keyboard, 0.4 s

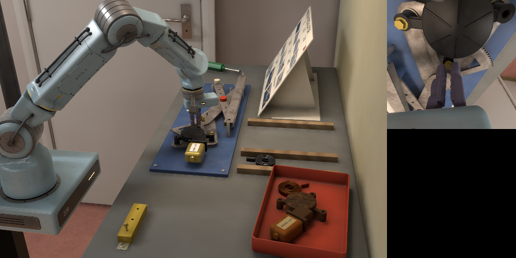R -25 672 1366, 0 100 0, -97 0 -23, 8. Base. Camera 727, -2 46 89, 100 4 0

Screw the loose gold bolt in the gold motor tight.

> d4 w2 e49 x8
